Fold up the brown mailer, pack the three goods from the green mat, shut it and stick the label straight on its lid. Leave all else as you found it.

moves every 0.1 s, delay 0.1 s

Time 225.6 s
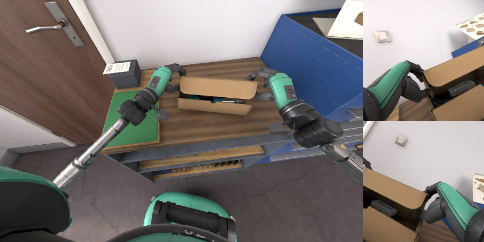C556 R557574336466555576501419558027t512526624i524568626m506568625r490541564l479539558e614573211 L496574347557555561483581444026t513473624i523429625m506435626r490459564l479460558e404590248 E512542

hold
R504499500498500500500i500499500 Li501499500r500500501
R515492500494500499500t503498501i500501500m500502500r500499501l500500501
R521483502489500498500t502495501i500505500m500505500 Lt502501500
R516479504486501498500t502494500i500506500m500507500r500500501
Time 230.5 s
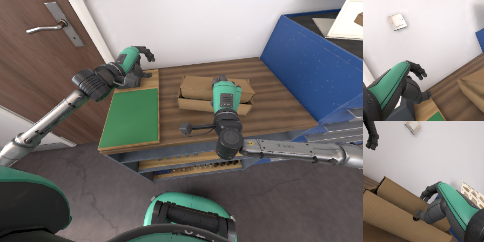C556 R526577331508564576510423563028t515524624i523567625m506568624r490541561l479540556e604558260 L466565357536572559488567426039t515480624i524426625m506426625r490460566l479461560e386568254 E512542

Rl500500499
R500501500
hold
Rr499501499 Lt500503501i499495502m500504498
Lt500513502i497485503m499517488
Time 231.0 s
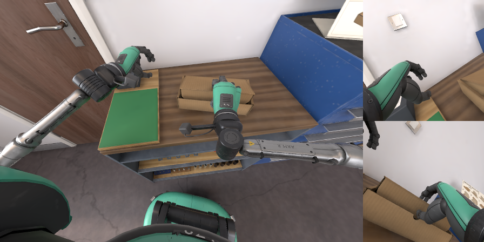C556 R526577331508564576510423564028t515524624i524567625m506568625r490541561l479540555e604558260 L467565357536572560488567426040t515481624i524425626m506427625r490460566l479461560e386568254 E512542

Lt500524501i496475501m499529468
Lt501527498i495475497m500523459
Li494484496m501511465
Lm501503485
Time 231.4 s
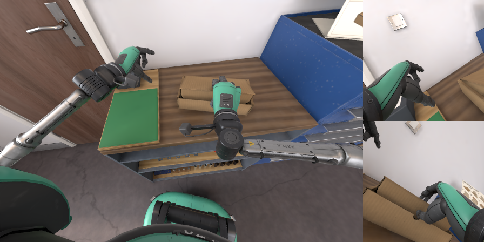C556 R526578331508564576510423564028t515524624i524567625m506568625r490541560l478540555e604558260 L467565357536572560488567426068t515509624i518396625m506456582r490460566l479461560e386568254 E512542

Lm500501494
Lm500500497
R500501500499500500500t500504499i500497499 Lt499498501i499503501
R500502499495500501500t500501500i500499500m500499500 L499499503501502501500t499493501i499508501
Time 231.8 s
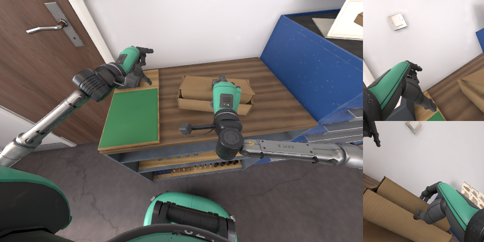C556 R526578331508565576510424564028t515524624i524567625m506568625r490541560l478540555e604558260 L467565357536572560488567426070t515511623i515396624m506457575r490460566l479461560e386568254 E512542

R500503499492500502500t500499500i500501500m500501500 L497498506503503502500t500489501i500512501
R500504499490500502500t500499500i500501500m500501500e500495503 L496497507504504502500t500487500i500512500
R500504499489501501500t500499500i500501500m500502500e500495503 L495496507505504502500t500491500i500511500
R500505499486501502500t500499500i500502500m500502500e499496503 L491496511506505502500i500512500
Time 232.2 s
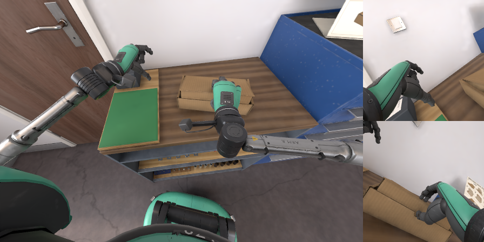C556 R526579330507575566512433574033t515522624i524570625m506570625r490541560l478540555e604556261 L465564360537570561483570431048t515497626i515411625m506457575r490460566l479461560e384565254 E512542

R500506498483500503500e500495502 L488495515508507503500t500497499i500512500
R500506499482500503500e500495503 L483496518509508503500t500491500i500512500
R500505500481500503500e499494504 L479495519509507502500t500488500i500510500
R500505500481500504500e498494504 L476497519509507501500t500490500i500505500
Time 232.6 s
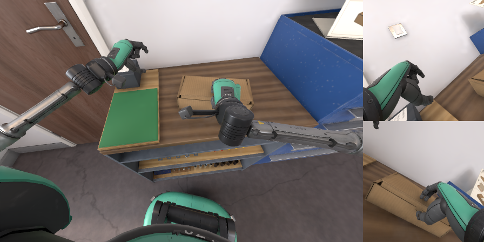C556 R526582328504589545514455588036t515521624i524571625m506573625r490541560l478540555e604554262 L458562367541563565473577442033t515489625i515426626m506457575r490460566l479461560e381558255 E512542

R500505500482500504500 L473498518509506501500t500490500i500504500
R500505501485500503500m500497499 L471499516508505501500t500495500i500501500
R500505501489500502500 L470499514507505500500i500507499m500500499l500500499
R500506500494500501500m500496499 L469500512507504500500t500499500i500501500l501500500
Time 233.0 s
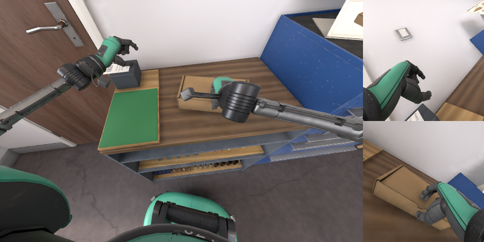C556 R526584328500597525516475596037t515521624i524571625m506574625r490541560l478540555e603553264 L446561374546556569467583455022t515481625i515430625m506457574r490460566l478461560e379552256 E512542

R500508499m500495500 L467500510507503500500t500498500i500502500
L467502509506503499500t501491499i501506499m500500499r500499499l500499499
Ri500499500m499494500 L467503508505503499500t500497500i499499500m500500501r500499500l500499500
L467504506505502500500t500499500i499497500
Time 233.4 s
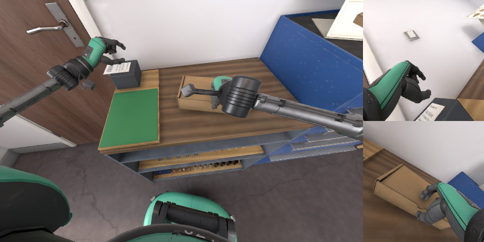C556 R526584328500597524515476596037t515521624i524572625m506575624r490541560l478540555e603553264 L432561378550549572466587465015t515475624i516434625m506457573r490459565l479461559e378550257 E512542

R500506499m499493500 L467504503506502500500r500500501l500500501
R500494499m500493500 L467504501506502500500
R503480499m500492500 L468504500505502500500
R517470503501496502500i500502500m500498500r500500501l500500501 L468504498505501501500
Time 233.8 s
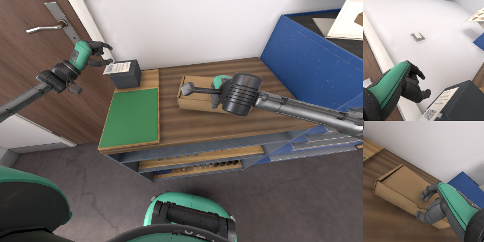C556 R526580328500597523515478596033t515521624i524571625m506568625r490541560l478540555e603551264 L417563379552543574465590473019t515477625i515430625m506457575r490459566l479461560e379551257 E512542

R532470505503491504500m500504501r500499503l500499502e533482470 L467505495505501501500
R544478507504491504500m501505501r500498503l501498503e537483458 L469507494505503502500
R550485508503493503500m501504500r500499503l501499503e533487455 L472512495506504503500
R552491510502495502500e527488456 L478519496506505503500
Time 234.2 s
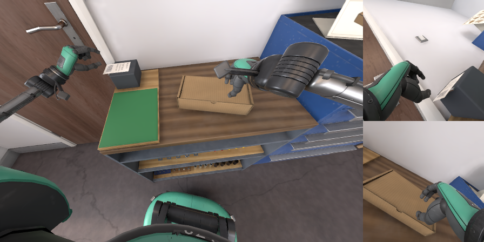C556 R542570331493596527505474596036t515521624i524573625m506572625r490540563l479539558e617545249 L404566377554538575461590482019t515477624i515430625m506457575r490459566l479461560e380554259 E512542

R552494510502496502500m500501500r500500502 L485527495505506504500
R551494510502496502500t500499500r500500502l500500501 L492529496505508505500
R552496509502496502500 L498530496504508505500
R552497509502496501500 L501518498502505503500
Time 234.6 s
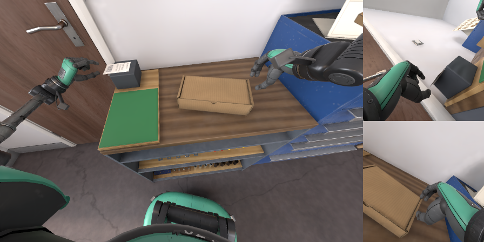C556 R564568336488595528500472596037t515521624i524573625m506573625r490540566l478539559e624540232 L400578375559536572454589493019t515477624i515430625m506457575r490459566l479461560e387561267 E512542

R552498509502497501500 L500506499
R552499509501497501500
R548499508501498501500
R530499505
